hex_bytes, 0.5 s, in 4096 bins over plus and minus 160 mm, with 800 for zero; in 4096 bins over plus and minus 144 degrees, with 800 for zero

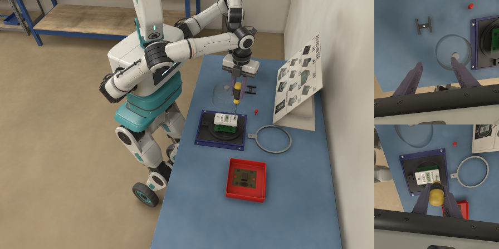R 170 820 894, 0 100 0, 88 0 -47, 29. L 177 876 1161, 0 100 0, -21 0 -98, 73. Base. Camera 1057, -4 75 67, 100 5 0

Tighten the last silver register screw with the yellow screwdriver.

7F57EB71A8018016B2FFF8008008008008008006D3800800800
